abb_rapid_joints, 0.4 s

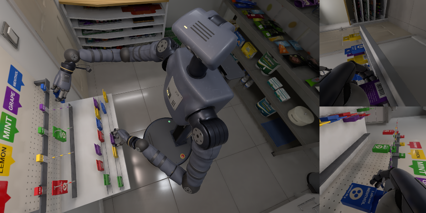R joints 43 40 -24 86 78 -62 -91, 675 -263 233, 73 -1 -68, 1 100 0, 66, tips 15 6 124, 24 87 125, 7 87 126, -10 41 58, -22 41 52. L joints 9 31 -52 112 4 -29 -46, 461 16 33, 85 -4 -53, 5 100 0, 50, tips 15 -13 125, 24 -78 125, 7 -78 126, -10 -40 66, -21 -39 59. Torso joints 739. Base. Camera 346 311 948, -23 -42 -88, -94 31 9
T_ROB_R: MoveAbsJ [43.0,40.3,-23.8,85.5,77.7,-62.5,-91.0], vmax, fine, tool0;
T_ROB_R: g_MoveTo 65.8;
T_ROB_R: Set_thumb [15.4,6.4,124.4];
T_ROB_R: Set_index [24.1,87.3,125.5];
T_ROB_R: Set_middle [6.6,87.2,125.5];
T_ROB_R: Set_ring [-10.3,40.7,58.3];
T_ROB_R: Set_little [-22.0,40.7,52.1];
T_ROB_L: MoveAbsJ [8.7,30.6,-52.5,112.0,4.2,-29.2,-45.9], vmax, fine, tool0;
T_ROB_L: g_MoveTo 50.1;
T_ROB_L: Set_thumb [14.7,-12.7,124.5];
T_ROB_L: Set_index [24.0,-78.0,125.5];
T_ROB_L: Set_middle [6.7,-77.7,125.7];
T_ROB_L: Set_ring [-10.2,-40.2,65.8];
T_ROB_L: Set_little [-21.2,-39.4,59.3];
Set_torso [739.1];
Set_base [0.0,0.0,0.0];

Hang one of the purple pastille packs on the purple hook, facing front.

T_ROB_R: MoveAbsJ [37.4,45.0,-21.2,95.8,79.8,-62.7,-88.3], vmax, fine, tool0;
T_ROB_R: g_MoveTo 75.4;
T_ROB_R: Set_thumb [15.5,1.6,124.3];
T_ROB_R: Set_index [24.1,92.2,125.4];
T_ROB_R: Set_middle [6.6,92.2,125.4];
T_ROB_R: Set_ring [-10.3,40.5,62.6];
T_ROB_R: Set_little [-21.2,39.4,58.9];
T_ROB_L: MoveAbsJ [8.8,30.9,-52.3,114.3,3.9,-31.2,-45.8], vmax, fine, tool0;
T_ROB_L: g_MoveTo 33.0;
T_ROB_L: Set_thumb [15.9,-26.9,123.2];
T_ROB_L: Set_index [23.5,-71.0,124.5];
T_ROB_L: Set_middle [6.0,-70.7,124.3];
T_ROB_L: Set_ring [-10.1,-40.2,61.1];
T_ROB_L: Set_little [-20.3,-39.4,55.9];
